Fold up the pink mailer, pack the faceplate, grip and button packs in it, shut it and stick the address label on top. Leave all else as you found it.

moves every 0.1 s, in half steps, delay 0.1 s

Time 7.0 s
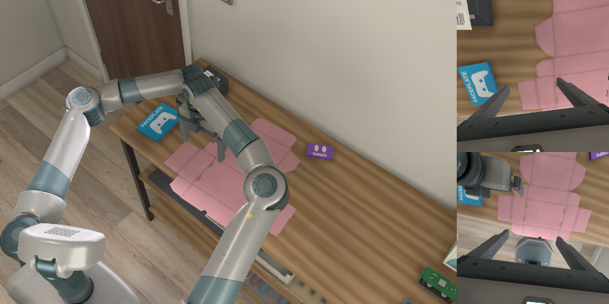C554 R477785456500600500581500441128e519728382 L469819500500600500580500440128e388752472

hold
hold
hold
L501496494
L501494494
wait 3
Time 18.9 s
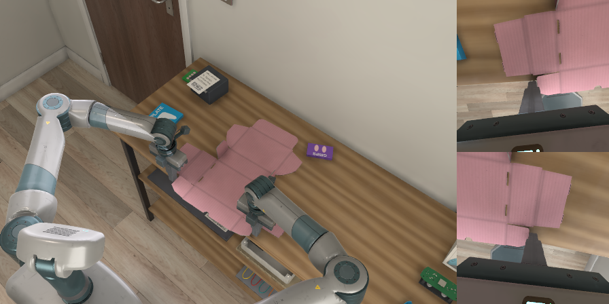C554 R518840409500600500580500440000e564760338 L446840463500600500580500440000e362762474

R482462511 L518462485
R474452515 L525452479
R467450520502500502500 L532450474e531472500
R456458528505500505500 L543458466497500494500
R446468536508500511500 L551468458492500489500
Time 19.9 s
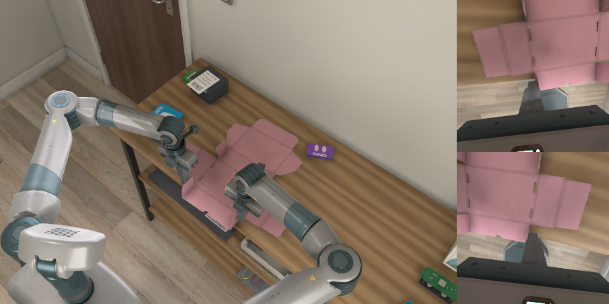C554 R505831419490599507580512441000e560758345 L459831453510599492579487441000e369760474

R458534528518500523500 L541534468484500477500
R467542522516500519500 L532542476484500481500
R477544516513500516500 L523544482487500482500
R485532509508500511500 L514532487
R494510501 L503510495497500494500
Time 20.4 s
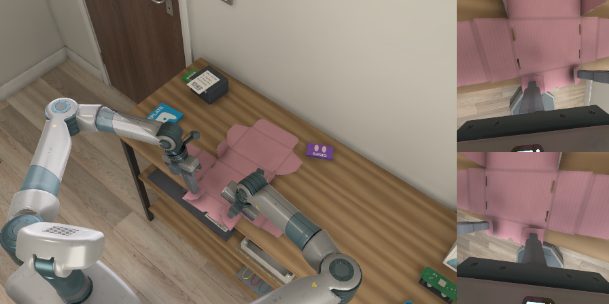C554 R497837425475595519576531443000e562767342 L467838447525595481576469443000e366768474

R516462487497500494500 L483462509505500505500
R539420470489500486510 L463420529511500514510
R576402462481500475509 L442400561519500525509
R607410462476500470540 L433410592522500531533
R631448482479500473500 L444448618522500529500
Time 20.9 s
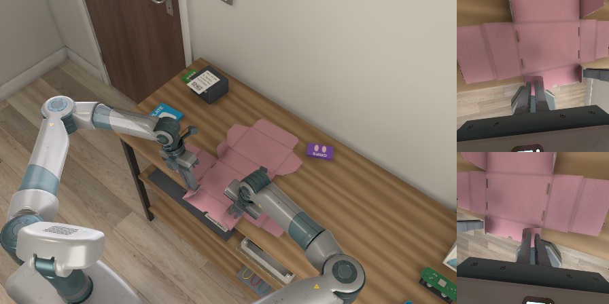C554 R502830422479597516578526443010e563762341 L463831451521596485577474442009e365763474

R645488502484500479540e501470494 L462488637516500523540
R650524519487500484535 L476524647511500516535e520496500
R643542525492500487529 L482544644508500513529e518514501
R614558514 L481560615e513526502
R581568499 L478570577e506532501
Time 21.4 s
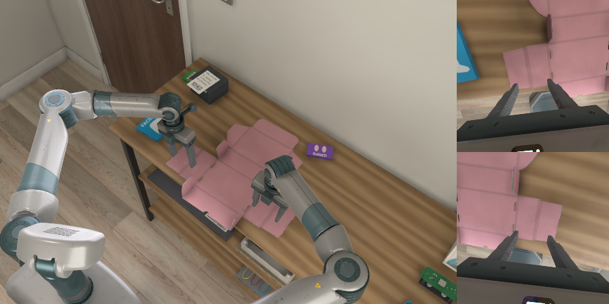C554 R529828423493600505580508441078e563756340 L456828477507600494580491440078e366758474

R545556492499500496500 L481556542e500526500
R521532494 L487532519e500516500
Le502512500
hold
hold
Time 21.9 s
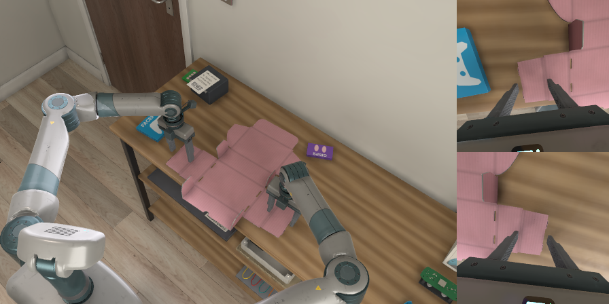C554 R540837423495600503580506441078e564760338 L453837488505600496580494440078e366762474

hold
hold
R500498498
R500508498 L502508500
R500524498500502500500 L504524499
R498532500 L508532499
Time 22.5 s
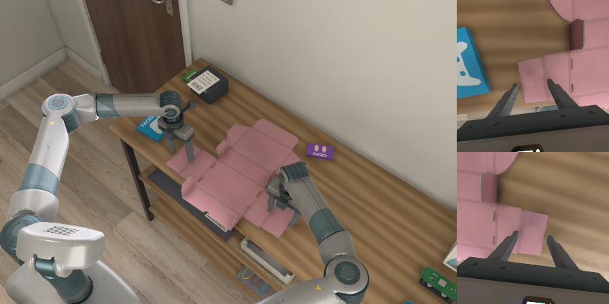C554 R540837423496600504580506441078e564760338 L453838488505600496580494440078e366763474

R492524503 L509524494
R487512508 L512510490
R485502509 L514504487
R485500509 L516502485
R489496506 L514498487
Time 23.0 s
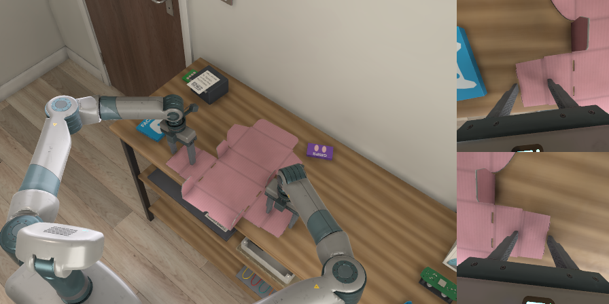C554 R539841424496600503580505440079e563762340 L454841487504600497580495440080e368765474

R492488503 L510490490
R494478503 L508480490
R491466504 L508466490
R487458506 L510458488
R481454510 L516454485
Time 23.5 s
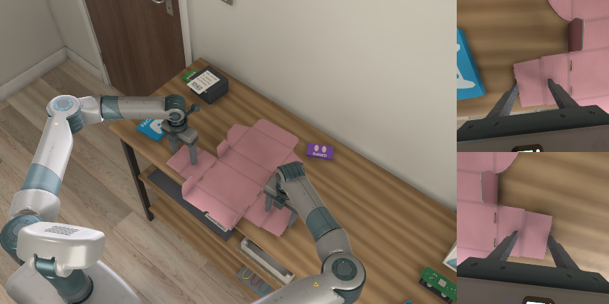C554 R538839425497600503580504440080e563761341 L455839487504600497580495440081e369764474

R478454512 L519456482
R475456517505500505500 L525458479497500494500
R471460520508500509500 L528460477494500491500
R467462522513498518500 L532460474489502482500
R466464523522498529500 L533462472481502473500
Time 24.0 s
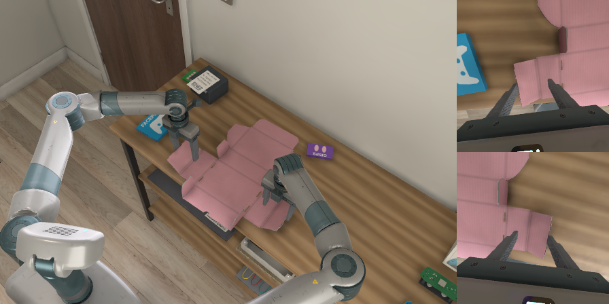C554 R536831426496600504579505440080e562757342 L458831485505600497580494441081e370760474

R467476522524498532500 L532476474476502468500
R473496517524500532500 L528496477476500468500
R480520514519500525500 L519522482481500475500
R487546506 L512548490487500482500
R494562501508500513465 L503564495490500490465
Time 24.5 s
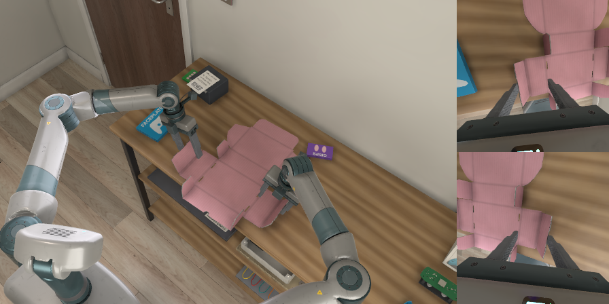C554 R532825429481597516577525442080e564760336 L462825482520597486578475442081e365762474

R501566496 L498568500
R501566496504498511460 L498564498490502492460
R519538492505500507468 L488538512492500491465
R515500483 L481502506
hold
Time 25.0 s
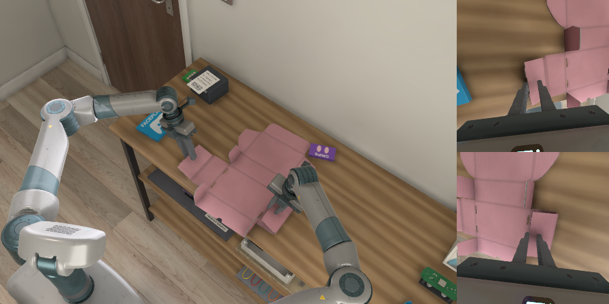C554 R534835429476596517576529443015e566766333 L461835484523596482577471443016e362768474

hold
hold
R502504498498500502485 L500500502500500500485
hold
R499500496500500500500
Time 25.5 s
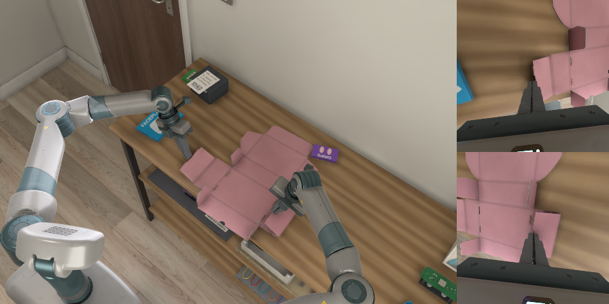C554 R535834427476595519576531443000e566766331 L459835484525595482576469443000e359769474

hold
hold
hold
L500500498
hold
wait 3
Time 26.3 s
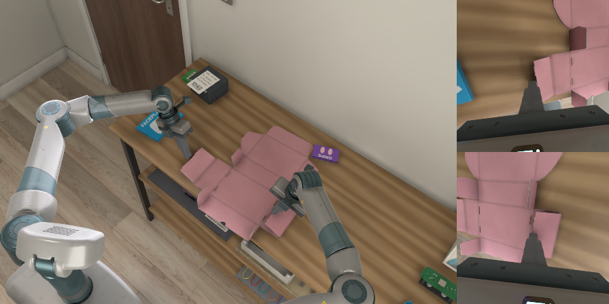C554 R535834427475595519576531443000e567767330 L459835484525595482576469443000e359769474

R498500500
hold
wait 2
R525494481495500493525 L514490487508500513540
R550488464489500486540 L530482476516498523540
R572484450486500478540 L545480467524498532540
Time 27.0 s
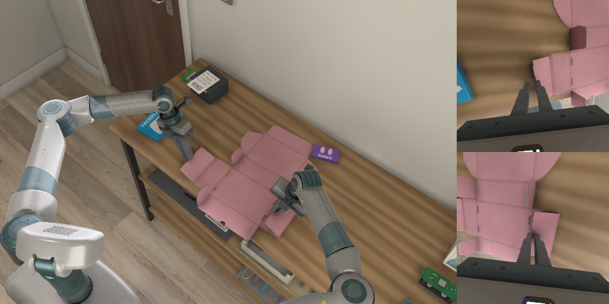C554 R536834426477596517577529443024e567766331 L460834483522596484577472442033e360769474

R581484442484498477538 L544488465524498532538
R581484442482498477500 L534512473519498525500
R578490447482498477500 L518536485
R556514461487500482500 L505552493
R533540478492500487500 L503554495502500502500
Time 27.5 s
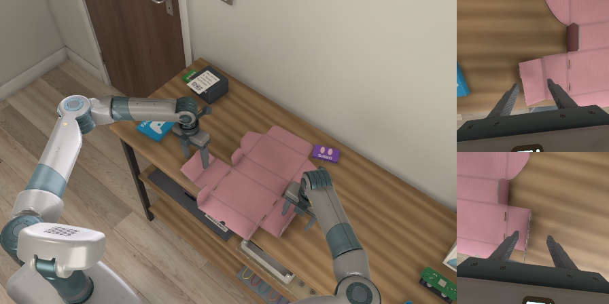C554 R552832416492599506580510441076e568761327 L467836478505600496581494441078e378764474

R512556490 L505538493
R502556498 L508520490
R494540501 L512506488
R489520506 L516504487
R485508509 L514502487
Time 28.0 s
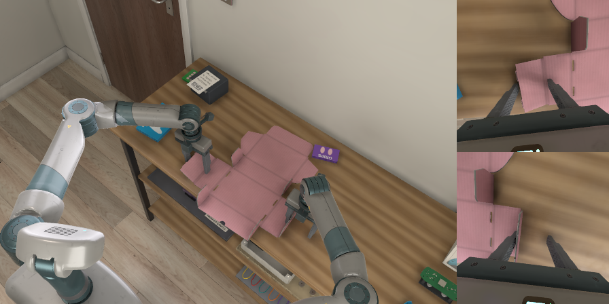C554 R554841414496600503581506441076e568764327 L468841478504600498581496441080e380767473

R484502511 L510496490
R485500509 L507486493
R487494506 L503474495
R489484504 L503462495
R491472504 L505458493
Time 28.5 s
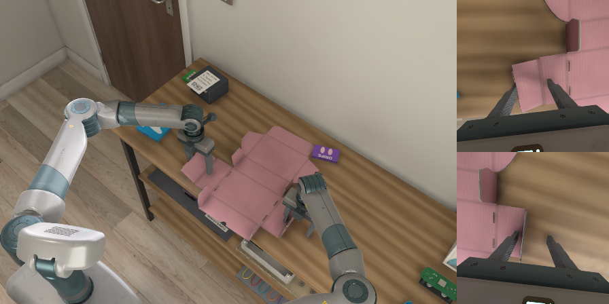C554 R553841416496600503581505441076e567765329 L470839476504600497581495441078e382767473

R492462501 L510456488
R491458504 L516456485
R487458506 L519458484497500496500
R484456511 L523462482492500489500
R478458514503500506500 L525462479486500480500
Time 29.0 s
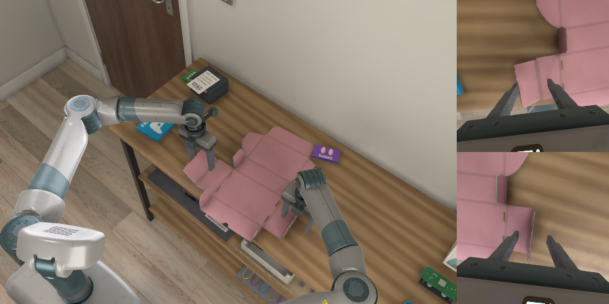C554 R551834417496600504581506441076e567762330 L473831474506600496581493441078e383763473

R474460515506500511500 L523466480478500471500
R473462517514500520500 L519482482478500469500
R473464517522500529500 L514500487481500473500
R476480515522500531500 L509524492489500482500e476530502
R484500511519500527500e509532470 L500540498494500491467
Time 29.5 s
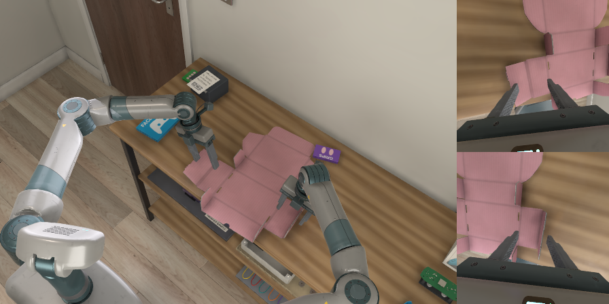C554 R546827420484598511579519442076e567761329 L477827471523596484578472443078e377766474

R493526505e505532481 L489538508
R500538500508500509469e503522485 L479528516500500498460
R508540490e502524489 L473518517500500498470
R517530483502500502460e503520485 L472514515500500500470
R523518480500500500470e503510485
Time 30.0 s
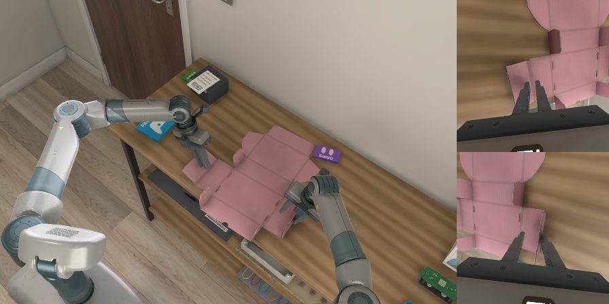C554 R545832421475595518577531444031e569766323 L474834473526595482577469444001e373770474

R523512482e502508489
R516506487
hold
R501500496
R500500498500500500485
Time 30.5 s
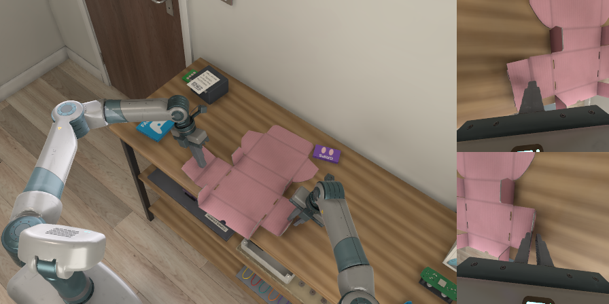C554 R549835418475595518577531444015e569768320 L473835474525595482577469444000e371770474

hold
hold
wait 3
L495486507503500504500
L491472516508500509535
L484466521513500518500
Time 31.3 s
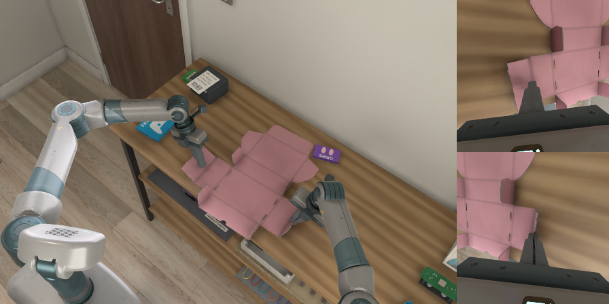C554 R549835418475595518577531444002e569768320 L473834474525595482577470444000e371770474

L479470520516500523540
L479482516519500527540
L482496511519500525540
L483518509516500519540
L487538506508500513540
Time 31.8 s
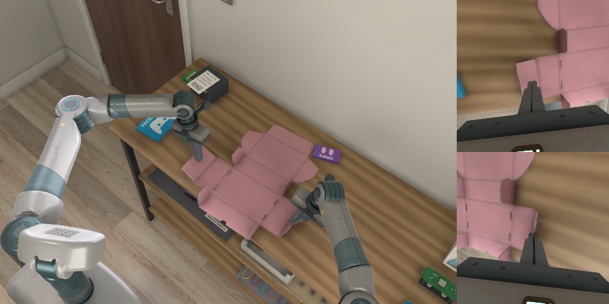C554 R549835418475595518577531444002e569768320 L469830478511599493580487441015e377763474

L491554504505500507538
R498500498500500498500 L496560501
L505546495
L514524489500500498500
L518494487497500492500
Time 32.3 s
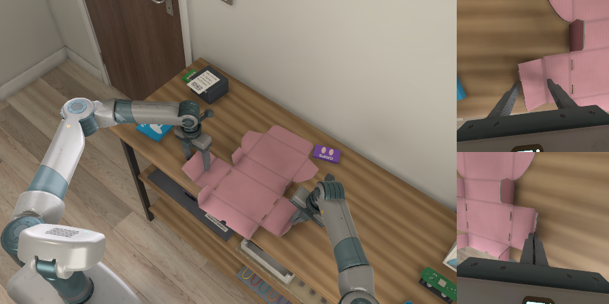C554 R549835418475595518577531444002e569768320 L468840479505600497581494441078e380767474

L518472485492500487500
L521458482486500480500
L525456479481500475500
L532462474481500473500
L535474471481500475500
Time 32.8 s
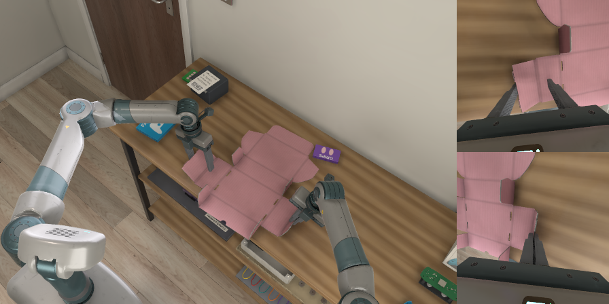C554 R549835418475595518577531444002e569768320 L473835475516598489579481442078e377769474

L530486476487500482500
L518496485492500489467
L498504500e496502501
L483508509498500498460e486502501
L477510516500500498469
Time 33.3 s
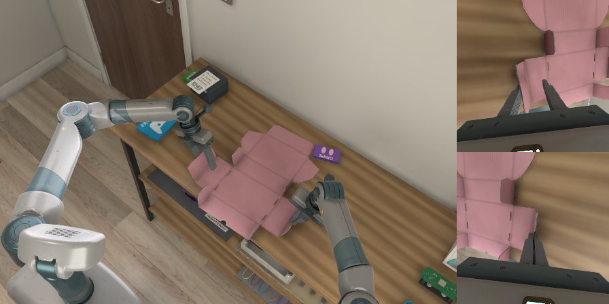C554 R549835418475595518577531444002e569768320 L477833472525595482577469444046e375771474

L476508515
L483506509
hold
hold
L498498500500500500485
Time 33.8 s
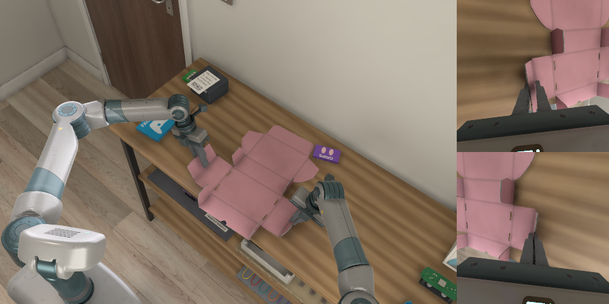C554 R549835418475595518577530444002e569768320 L473835475526595482576469444015e371771474

hold
hold
hold
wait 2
R487498506 L483498509
R473498517 L469498520
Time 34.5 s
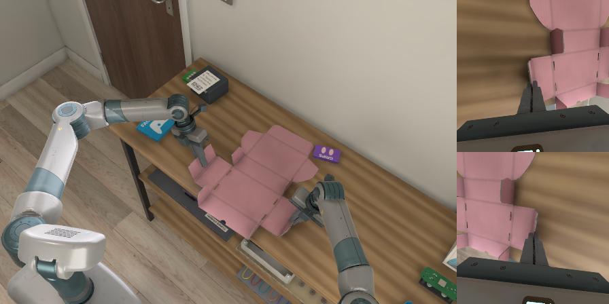C554 R549835418475595518577531444002e569768320 L473835475526595481576468444002e371771474

R453498533 L449498534
R440498541 L437500544
R439498544 L435500544
R446494538 L444496539
R456466528500500498500 L467474520503500504500
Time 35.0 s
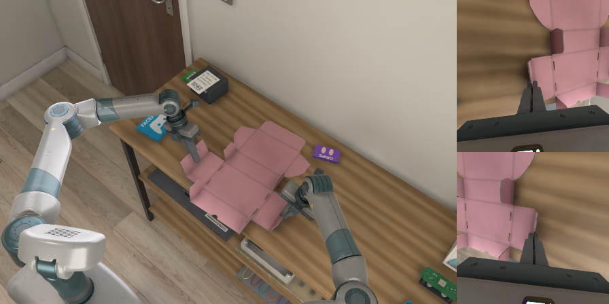C554 R540835424475595518577531444002e568768327 L465835481526595481576468444002e364772474

R467436522497500496500 L494450501505500507500
R464418523497500492500e482446548 L519432482508500509500e542454505
R455418531494500491500 L539426468508500511500
R442432539492500489500 L553436458508500513500
R433444547492500489500 L562450452508500513500
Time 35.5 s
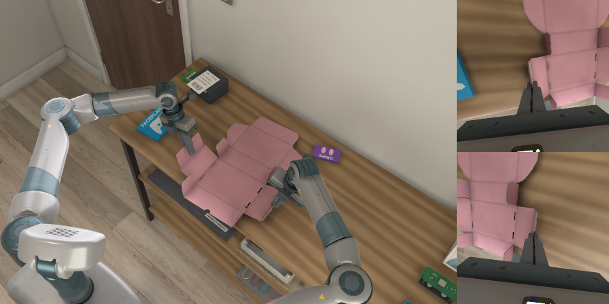C554 R533825430480597515578525443002e565761336 L463826482521597485578474443002e365765474

R430462549492500487500 L569466447508500513500
R424476553492500487500 L573478444508500513500
R426494550492500489500 L571494444508500513500
R433508547494500491500 L564504450508502511500
R453514531 L546508463
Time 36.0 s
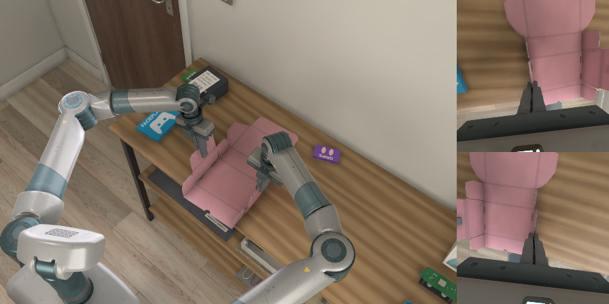C554 R520816439489599508580514441002e555753353 L476819473512599492580486442002e383759473

R478514512 L523504482e533498494
R514506487502500502500 L487496506498500498500e488498502
R544500463503500504500 L456490528495500493500e449504509
R566506449505500507500 L435496544492500491500e423512512
R571514444505500507528 L429506547492500491528e419518511
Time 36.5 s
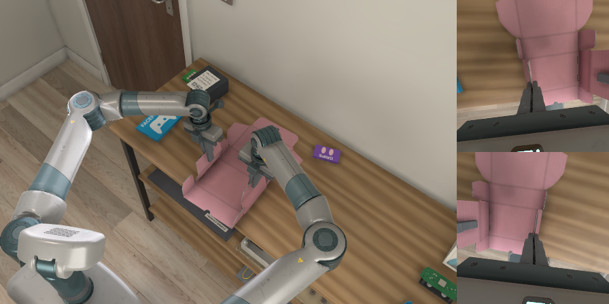C554 R517816442490599508580513441002e553752356 L478819471510599493580488441002e387758473

R557518455 L442512539
R539510470 L462508525
R518476485497500494500 L480476512505500503500
R505444493492500487500 L491444504510500510500
R498422498489500484500 L498422498513500516500
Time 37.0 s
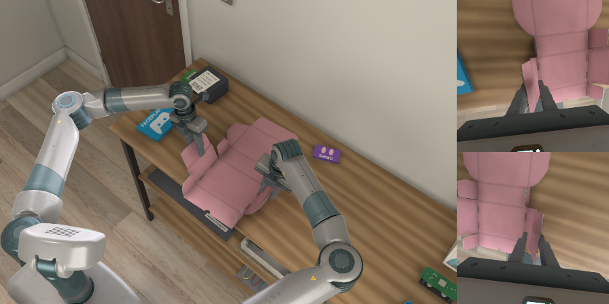C554 R528818434487599510580516442030e560755345 L469820478513599490579483441030e375759474

R496422499487500482500 L501422496514500520500
R496442499489500486500 L503442495
hold
L500486498503500504500
hold
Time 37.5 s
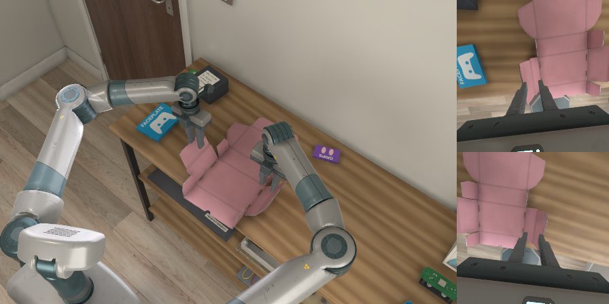C554 R527805434497600502581504441030e555745351 L469807478504600498580495441030e382751473

hold
hold
R461502532497500496530e466492547 L488488470502528500488
R422508565495500493540 L475480442502558500485e486492501
R388524588495500493540 L466484423502580500500e480494502
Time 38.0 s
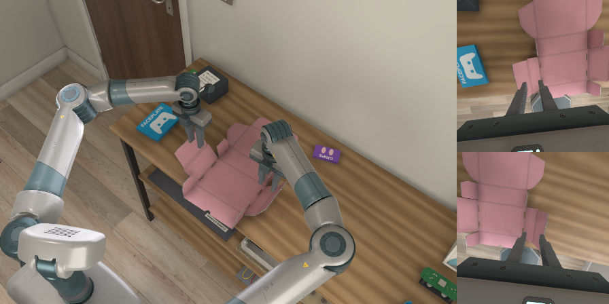C554 R526805435498600502581503441050e554744353 L468807477503600498579497438026e382750473

R380546589497500492530 L459500420502588502496e476502502
R399586571 L461512420502592502500e482512503
R428620550 L465518419502594502497e482516503
R460646528 L467520419500594502500e482516503
R482656511 L467522419500592502500
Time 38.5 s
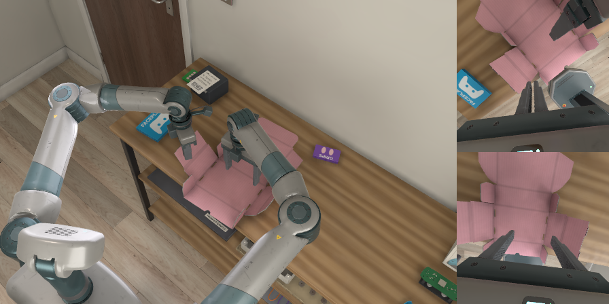C554 R506817451502600498581497441100e538748373 L461807463502600499530499405007e376750473

R492630501 L465522419502592502500
R498594498 L465526421502592502493
R500564498 L466540425502590502500
R499548496 L469558432500582502500
R500532498 L479580453500562502500
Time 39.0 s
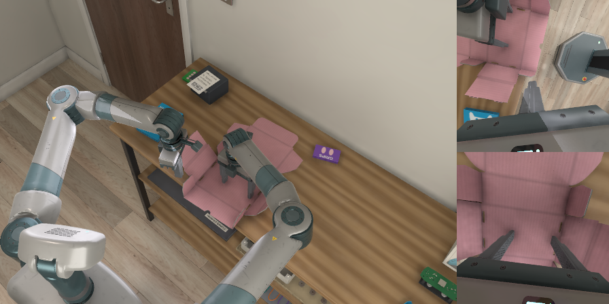C554 R504841453502600499581498441100e537762376 L454812447501600500467501406000e374754474

R501532496 L491596475500540500500
L501606494
L507604503e500556500
L513574514e504536499
L520538523e512520498
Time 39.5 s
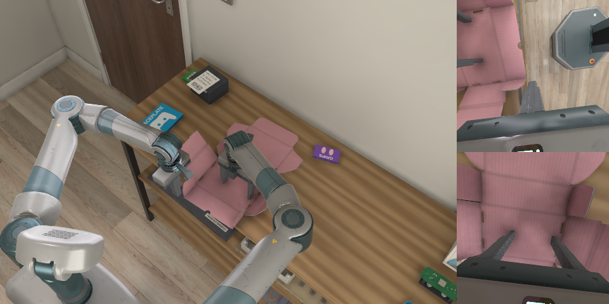C554 R504841453501600501581500441099e537763375 L452831441500600500441501419000e374765474

L523500528500500500500e510498500
L524474532e512484500
L525460534e514478499
L530456543
L535460546
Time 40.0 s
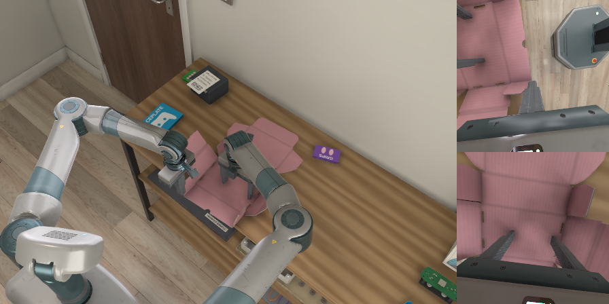C554 R504841453501600501580500440099e537763375 L455832446500600500441499419000e376765474

L540466552
L543476555
L545486557
L545498557
L545508555
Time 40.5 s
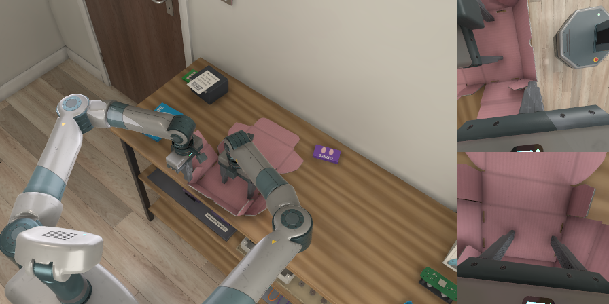C554 R504841453501600501580500440099e537763375 L462825455500600500441499419000e380762474

L544516551
L539520544
L528516529
L512508512
L497496494
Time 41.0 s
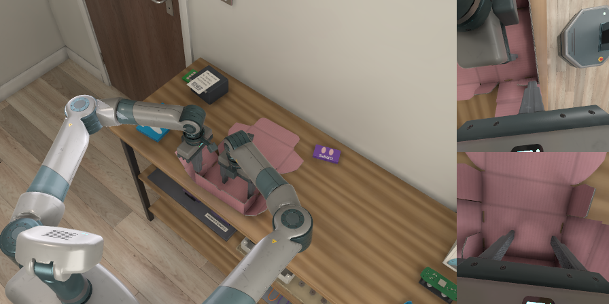C554 R504841453501600501580500440099e537763375 L470825464500600499441499419000e386763473

L482476479502500498540
L472448467502500498540e472464503
L471430473500500500540e480458502
L503446514493500505540e518470497
L539476560484500511540e559488489
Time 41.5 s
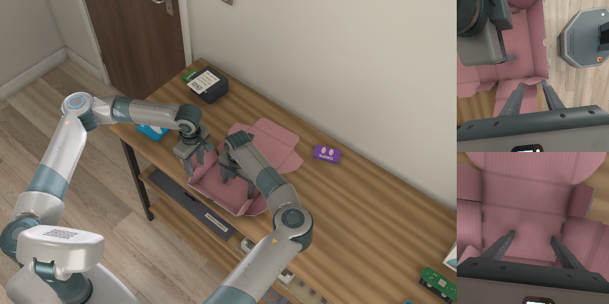C554 R504841453501600501580500440099e537763375 L467819461501600500441501419049e383759473

L565502590480500514540
L573512600480500514532
L573514598486500513508
L568514595491500508500
L566512592497500505500
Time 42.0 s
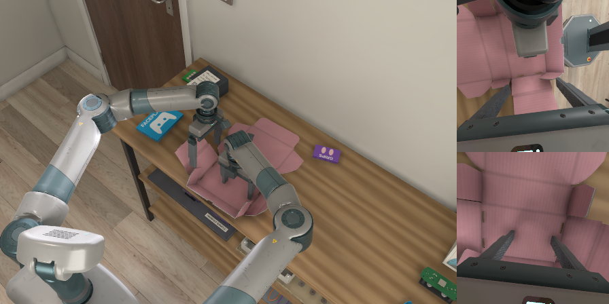C554 R504841453501600501580500440099e537763375 L477817476492599488441486420124e399758470

L558510581
L538508554
hold
L506502511502500500500
hold
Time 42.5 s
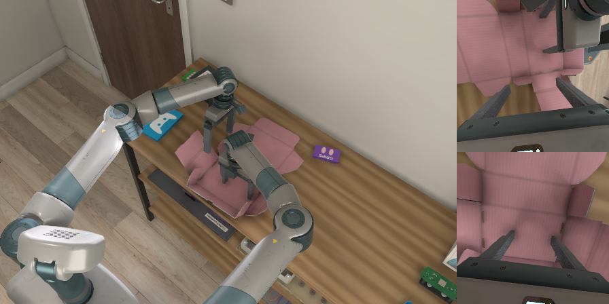C554 R504841453501600501580500440099e537763375 L487819489490598486442483421124e417758462

hold
hold
L505534505500502500500
L509566506
L509584504e523542490
L504574499500502500500
